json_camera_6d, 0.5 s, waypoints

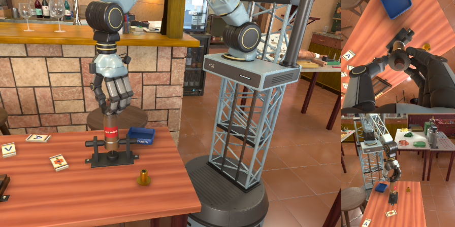R -206 -30 829, -6 90 43, 81 30 -51, 53, tips 0 -36 175, 30 28 177, 0 41 179, -30 28 177. Camera 570, 6 -90 -43
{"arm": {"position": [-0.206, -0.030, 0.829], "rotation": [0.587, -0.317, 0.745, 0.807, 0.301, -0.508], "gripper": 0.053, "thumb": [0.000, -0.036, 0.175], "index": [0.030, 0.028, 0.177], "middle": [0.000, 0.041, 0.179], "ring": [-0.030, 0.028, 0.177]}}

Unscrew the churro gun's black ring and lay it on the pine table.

{"arm": {"position": [-0.206, -0.032, 0.826], "rotation": [-0.324, -0.429, 0.843, 0.944, -0.088, 0.318], "gripper": 0.039, "thumb": [0.000, -0.023, 0.172], "index": [0.030, 0.026, 0.176], "middle": [0.000, 0.026, 0.176], "ring": [-0.030, 0.027, 0.177]}}
